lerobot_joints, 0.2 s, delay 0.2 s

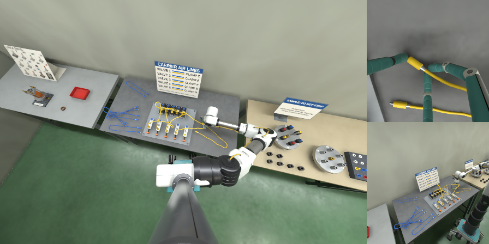R joints 51 59 -84 124 57 -79 -152, 421 -231 15, 1 1 -100, -77 -64 -1, 28, tips 0 -47 199, 6 4 199, -6 3 200. Torso joints 501. Base. Head -2 69. Camera 31 -11 1140, 36 -1 -93, -4 -100 0
{"j1.pos": 51.5, "j2.pos": 58.8, "j3.pos": -84.3, "j4.pos": 124.5, "j5.pos": 57.4, "j6.pos": -78.5, "j7.pos": -151.5, "grip.pos": 16, "thumb_x.pos": 0.0, "thumb_y.pos": -47.4, "thumb_z.pos": 199.5, "index_x.pos": 6.1, "index_y.pos": 3.6, "index_z.pos": 199.4, "middle_x.pos": -6.1, "middle_y.pos": 3.4, "middle_z.pos": 199.7, "t1.pos": 501.2, "forward.pos": 0.0, "left.pos": 0.0, "turn_left.pos": 0.0, "pan.pos": -2.1, "tilt.pos": 68.8}

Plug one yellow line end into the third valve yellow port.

{"j1.pos": 40.6, "j2.pos": 58.2, "j3.pos": -72.3, "j4.pos": 125.2, "j5.pos": 53.9, "j6.pos": -81.7, "j7.pos": -154.4, "grip.pos": 16, "thumb_x.pos": 0.0, "thumb_y.pos": -46.8, "thumb_z.pos": 198.8, "index_x.pos": 5.5, "index_y.pos": 3.4, "index_z.pos": 199.2, "middle_x.pos": -6.2, "middle_y.pos": 3.1, "middle_z.pos": 199.3, "t1.pos": 501.5, "forward.pos": 0.0, "left.pos": 0.0, "turn_left.pos": 0.0, "pan.pos": -2.1, "tilt.pos": 68.8}
